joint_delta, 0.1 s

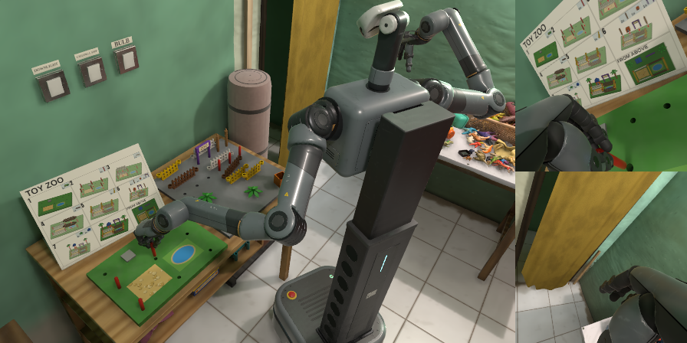R joints -28 68 66 122 -105 98 -156, 359 -451 485, 0 -1 -100, 92 -39 0, 96, tips 17 -13 122, 29 106 123, 6 107 125, -18 107 121. L joints -46 38 29 101 42 -39 18, 219 686 103, 0 3 -100, -76 -65 -2, 1, tips 17 -38 123, 24 -54 124, 6 -57 125, -14 -43 56. Torso joints 753. Base. Camera -659 782 1107, 67 -38 -64, -47 -88 3

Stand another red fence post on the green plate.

Rt500500500 L504496497498489501502499t500489496i500504499m500508497r500500500 B500500500
